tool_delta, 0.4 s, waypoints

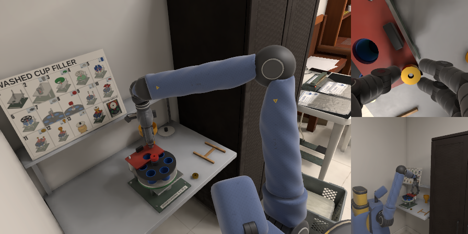R -183 664 851, 0 100 0, -22 0 97, 24, tips 0 -24 176, 15 23 178, -15 23 178. Base. Camera 838, -5 54 84, 100 10 0

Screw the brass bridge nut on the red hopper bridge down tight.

R500501500500500543497t500499500i500494500m500500500
